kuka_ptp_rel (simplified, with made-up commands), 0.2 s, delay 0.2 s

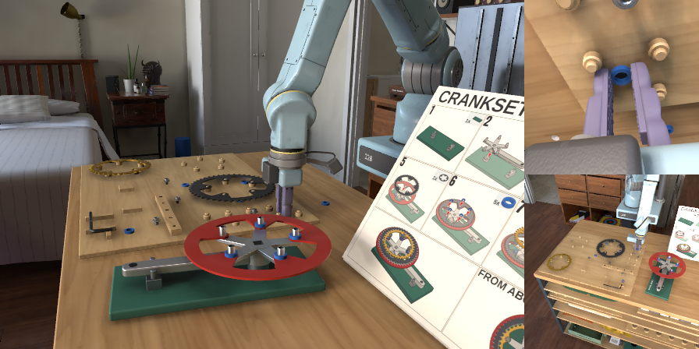R joints -27 48 -10 115 17 22 -8, 499 148 851, 1 0 -100, 0 -100 0, 15. Torso joints 581. Base. Camera 822 866 1156, -34 -89 -29, -93 35 1

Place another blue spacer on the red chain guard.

PTP_REL {A1 -0.46, A2 -1.22, A3 -0.36, A4 -0.88, A5 -2.41, A6 2.38, A7 -1.58}
GRIP(9.4)
